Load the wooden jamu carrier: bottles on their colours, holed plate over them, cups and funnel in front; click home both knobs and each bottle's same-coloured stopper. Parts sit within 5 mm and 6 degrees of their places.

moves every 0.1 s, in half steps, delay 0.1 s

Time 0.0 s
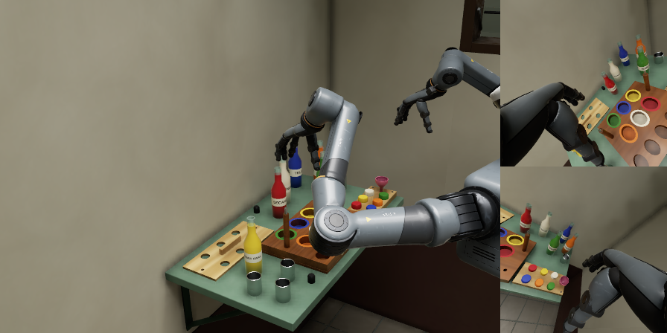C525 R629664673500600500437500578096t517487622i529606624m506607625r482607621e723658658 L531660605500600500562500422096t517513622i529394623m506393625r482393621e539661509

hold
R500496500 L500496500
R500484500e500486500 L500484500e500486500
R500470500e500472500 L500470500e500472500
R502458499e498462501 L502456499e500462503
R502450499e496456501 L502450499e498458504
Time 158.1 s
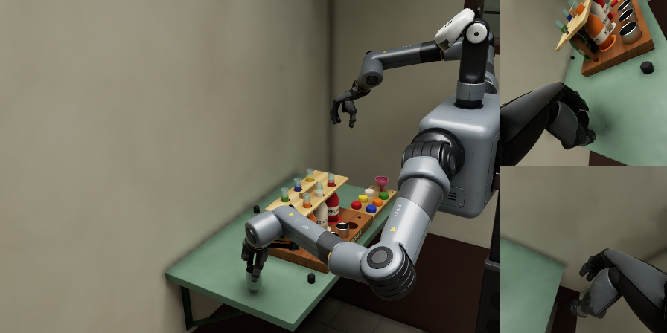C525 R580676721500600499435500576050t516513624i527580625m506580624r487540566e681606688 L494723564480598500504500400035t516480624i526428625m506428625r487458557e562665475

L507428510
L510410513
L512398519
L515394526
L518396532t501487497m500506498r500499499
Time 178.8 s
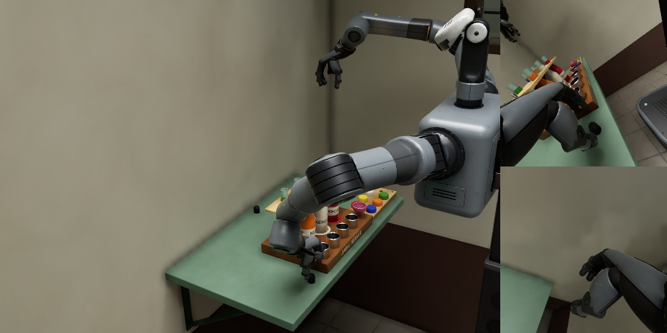C525 R567641729500600499435500576050t516513624i527580625m506580624r487540566e670600689 L534729573508598515454517413048t517486624i526421625m506421625r487460566e537620490

L500538500i500501500m500502500e484518518
L499532498t500497500i500503500m500503500
L498520501
L500510500
Lt500497499i500502499m500502499
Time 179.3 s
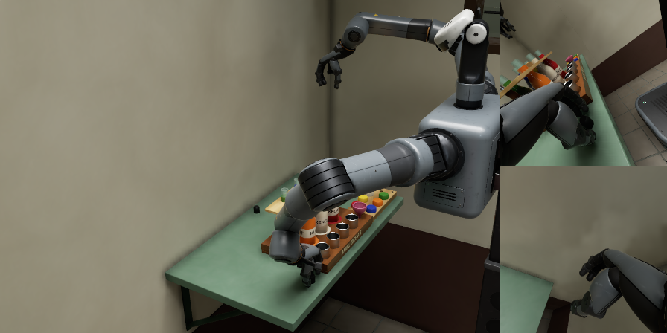C525 R567642729500600499435500576050t516513624i527580625m506580624r487540566e670600689 L534737573508598515454517413036t517480624i526427625m506427625r487460566e534625493

Lt500493499i500504499m500504499r500500498
Lt499499500i500501500m500501500r500500501
Lt499500501i500501501m500502501r500500501
Lt500498501i500503501m500504501
Lt500496500i500505500m500505500
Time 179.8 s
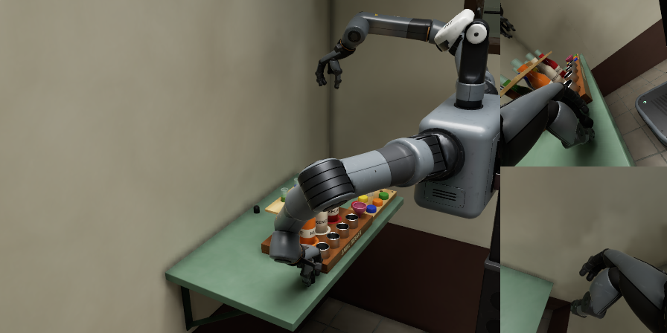C525 R567642729500600499435500576050t516513624i527580625m506580624r487540566e670600689 L534737573508598515454517413030t517477624i526430625m506430625r487460567e534625494

Lt500495500i499506500m500506500
Lt500495500i499506500m500506500
Lt500496500i499506500m500505500
Lt500495500i499506500m500506500
Lt500498499i500502499m500501499
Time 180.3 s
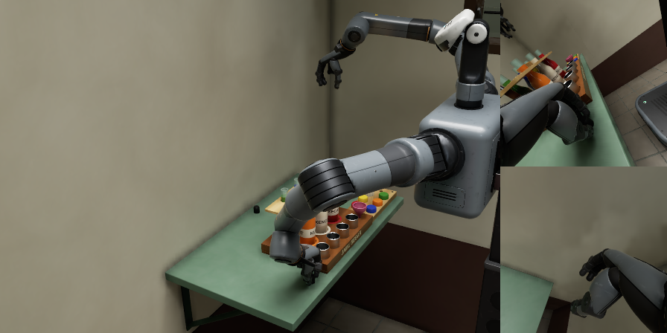C525 R567641729500600499435500576050t516513624i527580625m506580624r487540566e670600689 L534737573508598515454517413016t517471624i525438625m506439625r487459567e534625494

Lt502479493i499511496m500510495r500500498
Lt505460480i498520491m500518489r500500497
L500498500t508450469i498527487m500524486
L500488500t509452470m500524486r500500497
L500478500i498528487m500525486r500500497
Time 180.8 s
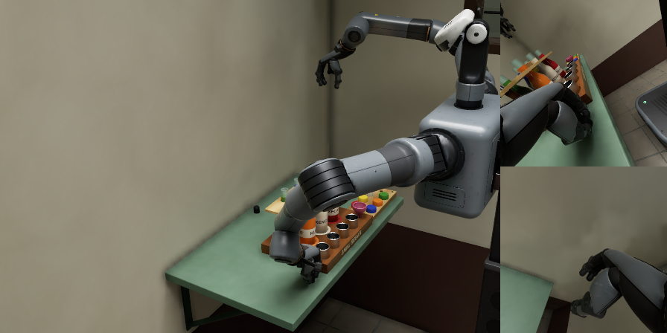C525 R567642729500600499435500576050t516513624i527580625m506580624r487540566e670600689 L534736573508598515454517413011t515467622i525439625m506440624r487459564e534625494

L500474500t510454471i498528486
L502476499m500526485r500500497
hold
L500496500
Lt511454471r500499497
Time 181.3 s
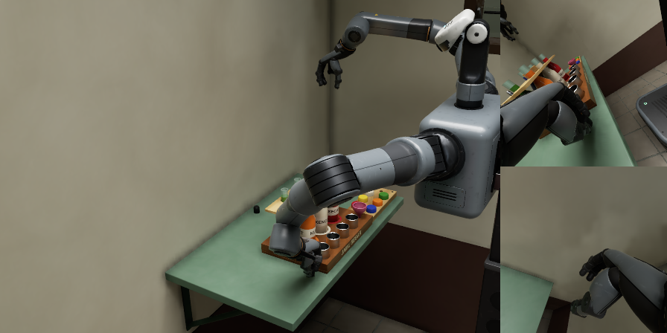C525 R567641729500600499435500576050t516513624i527580625m506580624r487540566e670600689 L534731573508599515454517413010t514466622i525439625m506439624r487459560e536622491

hold
L500498500
L499490503
L497476503t511454471r500499499
L492456508
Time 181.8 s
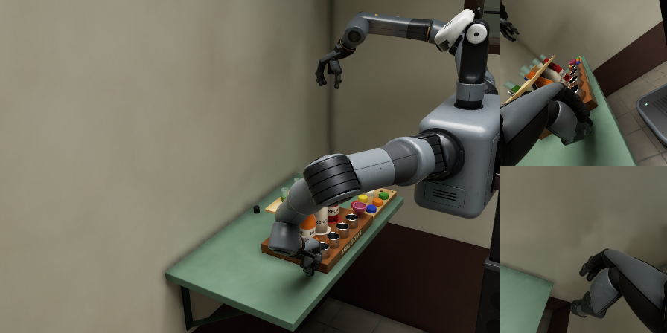C525 R567641729500600499435500576050t516513624i527580625m506580624r487540566e670600689 L534730573508598515454517413010t515466622i525439625m506439624r487458557e536621491

L488436512
L484418520499500498500
L482406529498500496500
L477404538498500494500
L477410547
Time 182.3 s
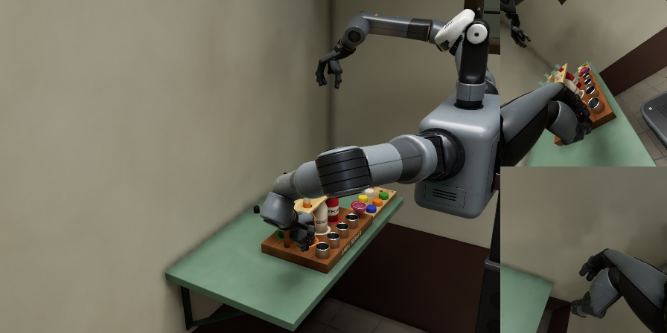C525 R567641729500600499435500576050t516513624i527580625m506580624r487540566e670600689 L530710578509598515454517413010t515467622i525439625m506440624r486457557e541615487

L473418559498498496500
L473428568500500496500
L472442573500500496500e465492545
L475458574498500496500t512454471
L477478569
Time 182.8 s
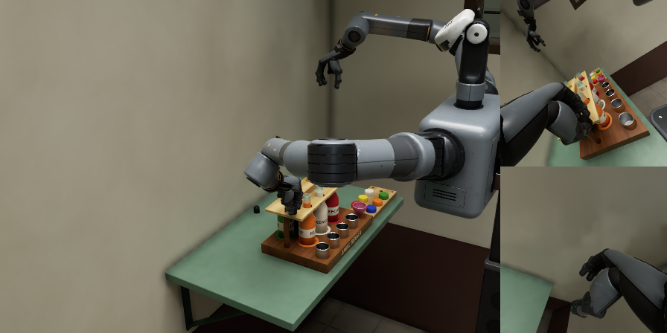C525 R567641729500600499435500576050t516513624i527580625m506580624r487540566e670600689 L523690595513598513455518412010t515467622i525439625m506440624r486457557e536612494

L479498559499500498500
L484512539
L492516521
L497512508
hold
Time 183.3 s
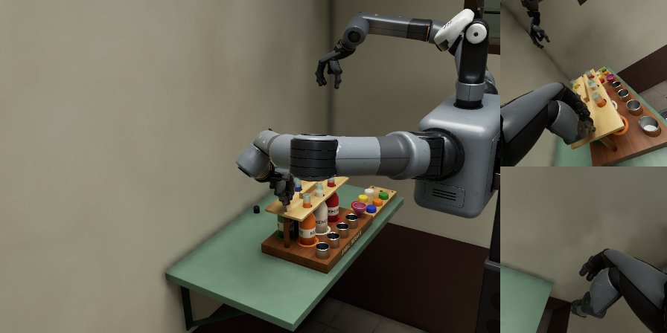C525 R567642729500600499435500576050t516513624i527580625m506580624r487540566e670600689 L519691607514598512455518412010t520467623i525439625m506441624r486457557e529614505

L502502499
L502502499
L500502500t505454471i498529485m500523486
hold
hold
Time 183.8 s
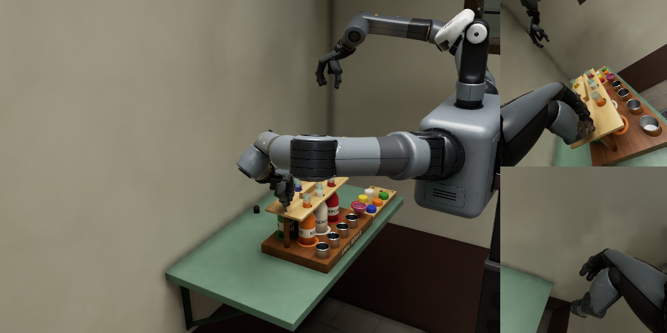C525 R567642729500600499435500576050t516513624i527580625m506580624r487540566e670600689 L519692607514598513455518412010t520467623i525439625m506441624r486457557e529615505

hold
L500500500501500502500
L500500500502500506500
L500500500501500508500
L502498499502500510500
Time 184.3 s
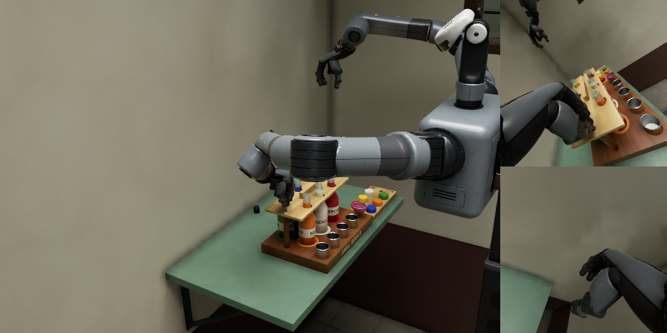C525 R567642729500600499435500576050t516513624i527580625m506580624r487540566e670600689 L519692607512598514455517412010t519467623i525439625m506441624r486457557e529615505

L503498501502500510500t505454472
L501500502501500508500
L500500500
hold
hold
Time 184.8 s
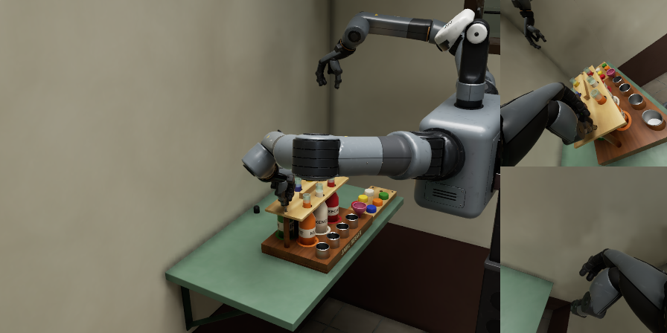C525 R567641729500600499435500576050t516513624i527580625m506580624r487540566e670600689 L519692607505599515454515413010t517467622i525440624m506440624r486457557e530614504

hold
hold
L502502499501500502500
L502506499
L504508498500500504500i498528486m500525484
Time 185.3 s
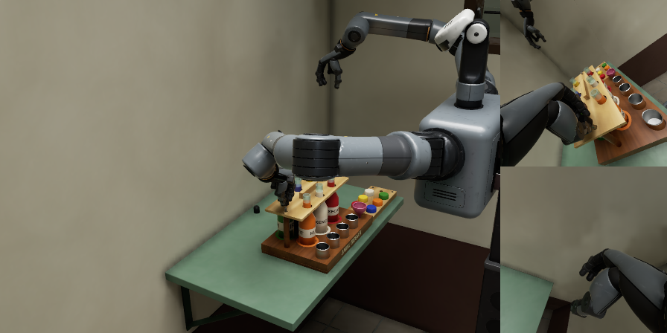C525 R567641729500600499435500576050t516513624i527580625m506580624r487540566e670600689 L519692607505599515454515413010t516466622i525440624m506440624r486457557e530614504

L504510498500500504500
L502510499500500504500
L500510500
L500508500
L500508500
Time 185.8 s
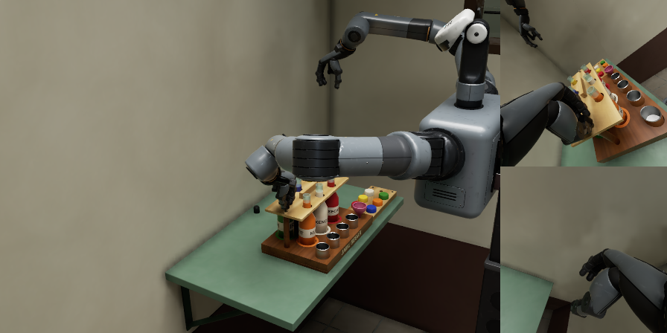C525 R567641729500600499435500576050t516513624i527580625m506580624r487540566e670600689 L519695607502599515453514413010t516466622i525440624m506440624r486457557e530614503

hold
hold
hold
L500504500
L500510500
L502516499
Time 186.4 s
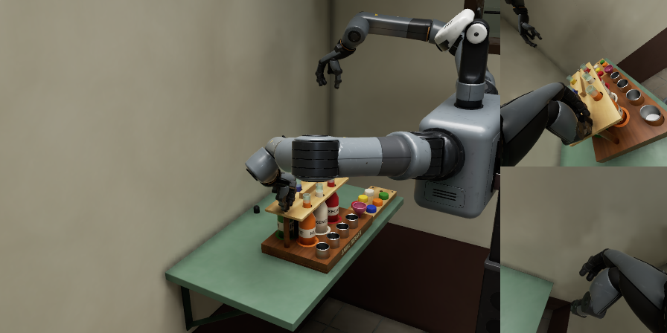C525 R567641729500600499435500576050t516513624i527580625m506580624r487540566e670600689 L519696607502599515453514413010t516466622i525440624m506440624r486457557e529614504

L502518499
L502518499
L501522497
L499528498
L500532500t509454471i498526487m500525485
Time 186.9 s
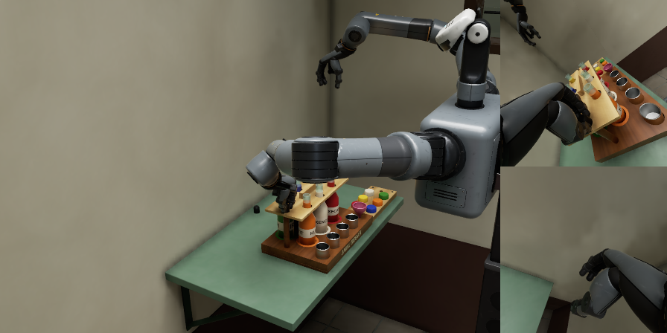C525 R568641729500600500435500576050t516513624i527580625m506580624r487540566e670600689 L519698607501599515453514413010t515466622i525440624m506440624r486457557e529615504

L500534500
L502536499
R493504505499500498500
L500534500
L500526500e495502509
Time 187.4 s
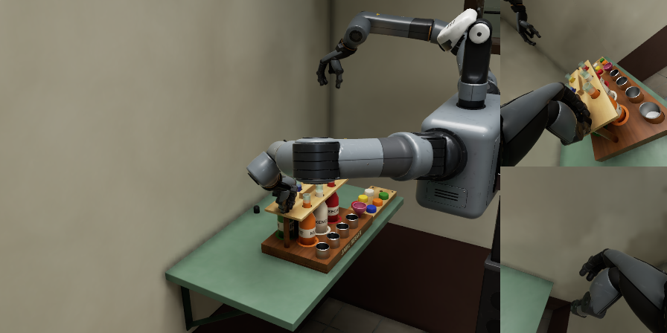C525 R568641729500600500435500576050t516513624i527580625m506580624r487540566e669600689 L519698607500599516454514413009t514465622i525440624m506439624r486457557e529616504

L500520500
L500512500
L500506500
L500506500
hold
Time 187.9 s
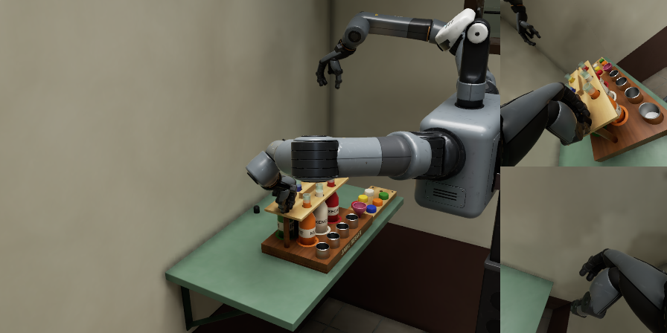C525 R568642729500600499435501576050t516513624i527580625m506580624r487540566e669600689 L519698607501599515453514413009t513465622i525440624m506439624r486457557e529615504

hold
L501504502t505474490i499514495m500514494
L501502502t501500500i500501500m500501500
R497500499 L500500500t500501500i500499500m500500499
L499500498t500499500m500501500
L499496498t500498499i500501499
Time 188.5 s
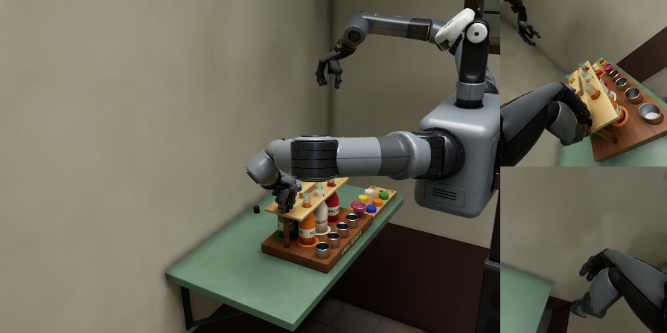C525 R567641729500600499435501576050t516513624i527580625m506580624r487540566e669600689 L519698607502599515453514413014t513468622i525439625m506437625r486457557e529615504

L500494500t504498501i500502500r500502510
L500492500m500502499r500502508
L500492500r500501506
L501492497t501497499
hold
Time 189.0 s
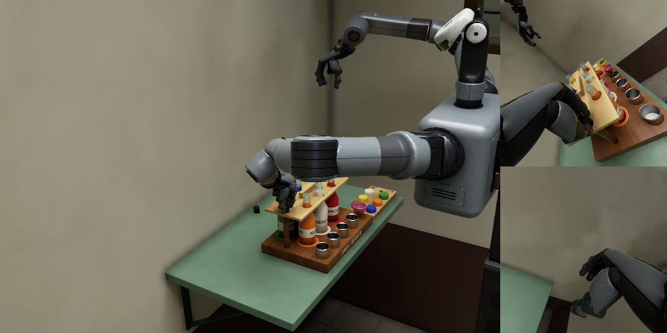C525 R567641729500600499435501576050t516513624i527580625m506580624r487540566e669600689 L519697607502599514453514413016t516469624i525438625m506437625r487459564e529615504

R502500499 L500496500
L500498500
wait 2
L500488500t500498500i500501500m500501500r500500499
L500476500t500501500i500499500m500501500r500501500
L498462510m500499500r500500501
L492456523t500503500i500496500m500497500r500500501
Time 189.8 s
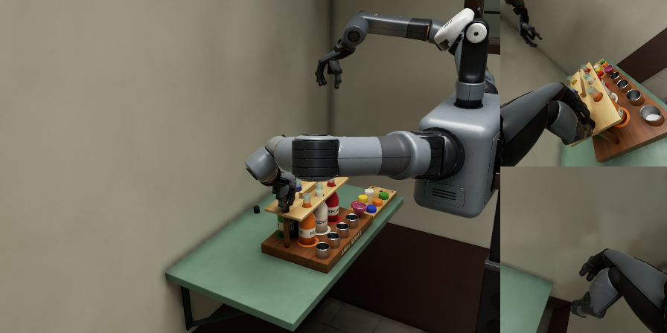C525 R567641729500600499435501576050t516513624i527580625m506580624r487540566e669600689 L519694607502599515453514413015t516469623i525438625m506437625r487460564e530614503

L479462548t500508500i501491499m500492499r500500501e485490537
L466474573499500503500t501511500i501489499m500490499r500500501
L462492590499498509500t501508500r500500502
L462508594502498514500
L468522594503498518500i500499500e478508586
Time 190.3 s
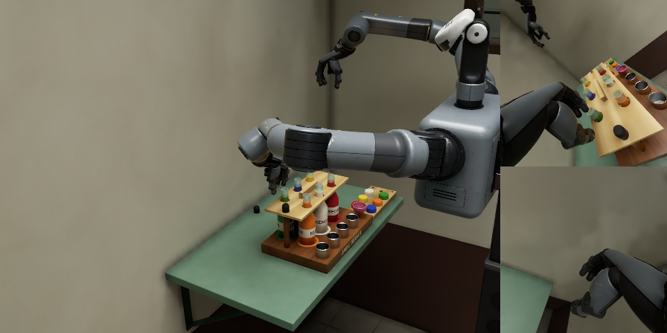C525 R567641729500600499435501576050t516513624i527580625m506580624r487540566e669600689 L513686622499599514453512412036t517479623i526427624m506427624r487460566e525613515

L473530594504498520500e484506590
L477538595502498521500e490508593
L479544594503498523500e496510593
L480550591503498523500e503514592
L481554588504498520500e508522595
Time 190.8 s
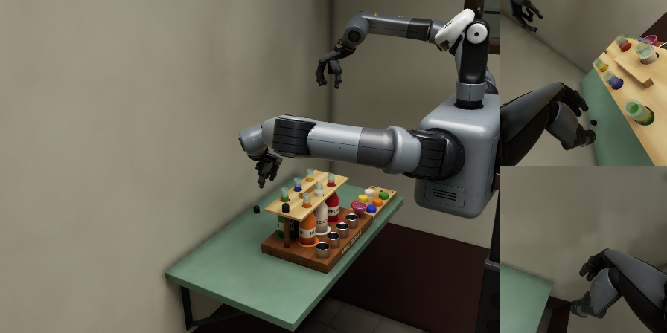C525 R567641729500600499435501576050t516513624i527580625m506580624r487540566e669600689 L505694647482597516453506412038t517480623i526426624m506426624r487460567e521615540

R500500500 L483560583504498520500
L484568579503498518500
L485576572503500512500
L486580563501500508500
L486576549
